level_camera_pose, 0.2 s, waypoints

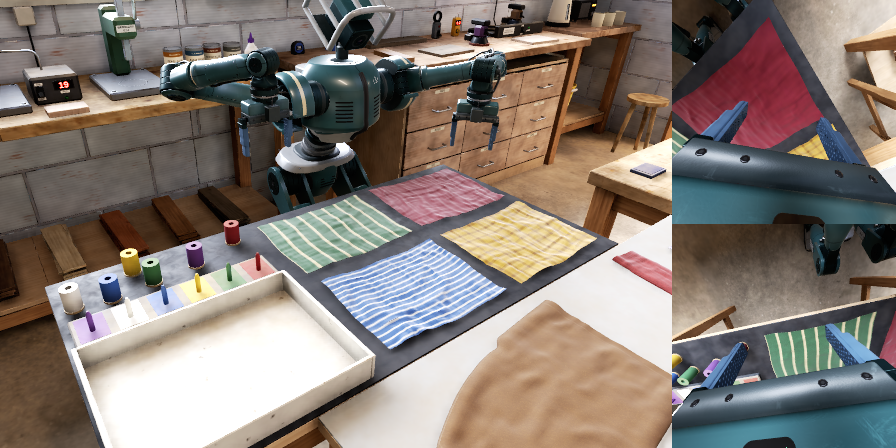R -166 465 1199, 0 100 0, 81 0 59, 110. L 402 509 1367, -1 100 1, 97 1 -24, 96. Base. Camera 651, 1 50 87, 100 -2 0
R458616550500600500581500559110 L600627592499600501597501476096 B500500500

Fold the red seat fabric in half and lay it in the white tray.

L600628589500600501592501462096
